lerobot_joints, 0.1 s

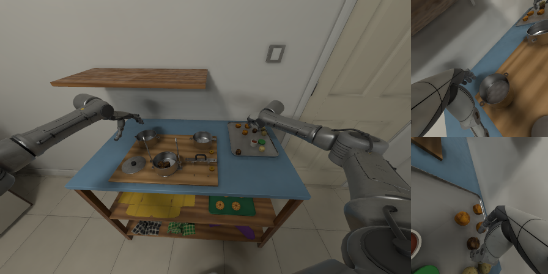R joints 52 64 -56 77 59 -44 0, 789 -512 39, 15 -34 -93, 91 41 0, 26, tips 14 21 134, 16 80 135, 7 47 80, -11 43 71. L joints 70 49 -59 76 79 -56 5, 820 227 115, 1 0 -100, -82 57 -1, 104, tips 6 32 120, 25 -134 120, 7 -133 121, -11 -135 117. Torso joints 641. Base. Head -14 38. Camera 141 -22 552, 76 -19 -62, -24 -97 0
{"right_j1.pos": 52.1, "right_j2.pos": 64.2, "right_j3.pos": -55.7, "right_j4.pos": 76.7, "right_j5.pos": 59.0, "right_j6.pos": -44.2, "right_j7.pos": -0.2, "right_grip.pos": 25, "right_thumb_x.pos": 13.7, "right_thumb_y.pos": 20.8, "right_thumb_z.pos": 134.0, "right_index_x.pos": 16.5, "right_index_y.pos": 79.7, "right_index_z.pos": 135.4, "right_middle_x.pos": 6.6, "right_middle_y.pos": 46.8, "right_middle_z.pos": 80.0, "right_ring_x.pos": -10.7, "right_ring_y.pos": 43.4, "right_ring_z.pos": 71.0, "left_j1.pos": 70.0, "left_j2.pos": 48.8, "left_j3.pos": -58.8, "left_j4.pos": 75.7, "left_j5.pos": 78.5, "left_j6.pos": -56.3, "left_j7.pos": 4.8, "left_grip.pos": 100, "left_thumb_x.pos": 6.5, "left_thumb_y.pos": 31.6, "left_thumb_z.pos": 119.6, "left_index_x.pos": 25.1, "left_index_y.pos": -133.9, "left_index_z.pos": 120.5, "left_middle_x.pos": 6.7, "left_middle_y.pos": -133.5, "left_middle_z.pos": 120.6, "left_ring_x.pos": -11.0, "left_ring_y.pos": -134.6, "left_ring_z.pos": 116.8, "t1.pos": 641.4, "forward.pos": 0.0, "left.pos": 0.0, "turn_left.pos": 0.0, "pan.pos": -13.8, "tilt.pos": 37.9}

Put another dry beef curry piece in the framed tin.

{"right_j1.pos": 51.3, "right_j2.pos": 63.4, "right_j3.pos": -55.8, "right_j4.pos": 75.8, "right_j5.pos": 58.2, "right_j6.pos": -43.2, "right_j7.pos": -0.2, "right_grip.pos": 20, "right_thumb_x.pos": 14.7, "right_thumb_y.pos": 24.7, "right_thumb_z.pos": 134.0, "right_index_x.pos": 16.5, "right_index_y.pos": 74.7, "right_index_z.pos": 135.4, "right_middle_x.pos": 6.6, "right_middle_y.pos": 46.9, "right_middle_z.pos": 80.1, "right_ring_x.pos": -10.7, "right_ring_y.pos": 43.4, "right_ring_z.pos": 71.1, "left_j1.pos": 70.0, "left_j2.pos": 48.8, "left_j3.pos": -58.8, "left_j4.pos": 75.8, "left_j5.pos": 78.5, "left_j6.pos": -56.3, "left_j7.pos": 4.8, "left_grip.pos": 100, "left_thumb_x.pos": 6.4, "left_thumb_y.pos": 32.7, "left_thumb_z.pos": 118.8, "left_index_x.pos": 25.1, "left_index_y.pos": -133.9, "left_index_z.pos": 120.4, "left_middle_x.pos": 6.6, "left_middle_y.pos": -134.3, "left_middle_z.pos": 120.3, "left_ring_x.pos": -11.0, "left_ring_y.pos": -134.6, "left_ring_z.pos": 116.8, "t1.pos": 641.4, "forward.pos": 0.0, "left.pos": 0.0, "turn_left.pos": 0.0, "pan.pos": -13.8, "tilt.pos": 37.9}
